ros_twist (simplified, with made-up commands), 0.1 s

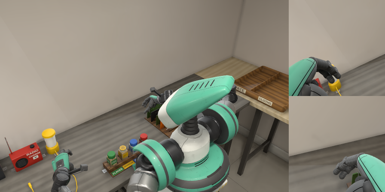R 547 -176 158, 31 54 -78, 83 -56 -5, 61, tips 15 9 124, 23 85 126, 6 84 125, -10 40 66, -22 39 60. L 373 403 219, 41 -44 -80, -86 10 -50, 60, tips 15 -9 124, 24 -84 126, 6 -84 125, -10 -40 66, -22 -39 60. Base. Camera -472 646 1130, 65 -52 -56, -63 -78 0

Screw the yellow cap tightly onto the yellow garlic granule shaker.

right_twist: {linear: {x: 0.000, y: 0.000, z: 0.000}, angular: {x: 0.00, y: 0.00, z: 0.00}}
right_gripper: {position: 0.061}
right_thumb: {thumb_x: 0.000, thumb_y: 0.000, thumb_z: 0.000}
right_index: {index_x: 0.000, index_y: 0.000, index_z: 0.000}
right_middle: {middle_x: 0.000, middle_y: 0.000, middle_z: 0.000}
right_ring: {ring_x: 0.000, ring_y: 0.000, ring_z: 0.000}
right_little: {little_x: 0.000, little_y: 0.000, little_z: 0.000}
left_twist: {linear: {x: 0.000, y: 0.000, z: 0.000}, angular: {x: 0.00, y: 0.00, z: 0.00}}
left_gripper: {position: 0.060}
left_thumb: {thumb_x: 0.000, thumb_y: 0.000, thumb_z: 0.000}
left_index: {index_x: 0.000, index_y: 0.000, index_z: 0.000}
left_middle: {middle_x: 0.000, middle_y: 0.000, middle_z: 0.000}
left_ring: {ring_x: 0.000, ring_y: 0.000, ring_z: 0.000}
left_little: {little_x: 0.000, little_y: 0.000, little_z: 0.000}
cmd_vel: {linear: {x: 0.010, y: -0.249}, angular: {z: -0.03}}
